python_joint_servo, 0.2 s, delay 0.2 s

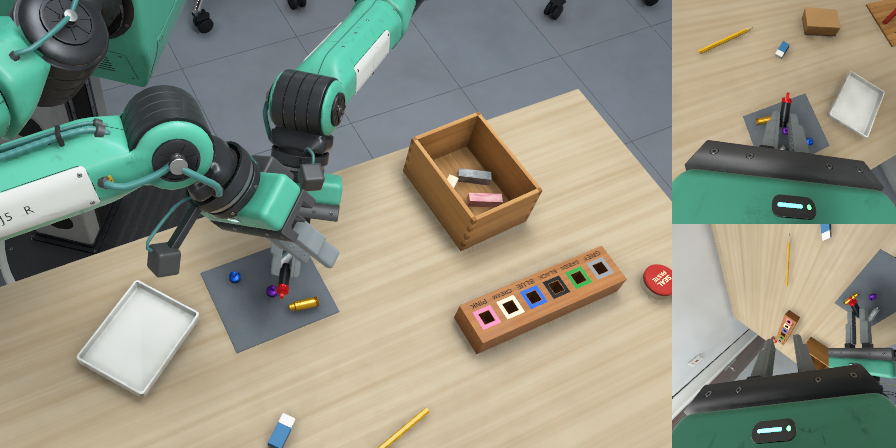R joints 58 110 -35 137 94 -62 -35, 426 -431 267, 66 7 -75, -72 33 -61, 28. L joints 70 -15 -79 93 -122 70 21, 385 -353 90, 6 -62 -78, -99 -13 2, 13. Torso joints 483. Camera 472 -858 976, -4 55 -84, 97 20 9
right.servo_j([1.010, 1.918, -0.618, 2.387, 1.642, -1.080, -0.604])
right.gripper.move(0.028)
left.servo_j([1.217, -0.257, -1.372, 1.621, -2.127, 1.224, 0.359])
left.gripper.move(0.013)
torso.move(0.483)

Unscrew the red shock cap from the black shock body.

right.servo_j([1.002, 1.831, -0.663, 2.368, 1.645, -1.022, -0.112])
left.servo_j([1.195, -0.134, -1.271, 1.598, -1.891, 1.071, -0.100])
left.gripper.move(0.000)
torso.move(0.484)
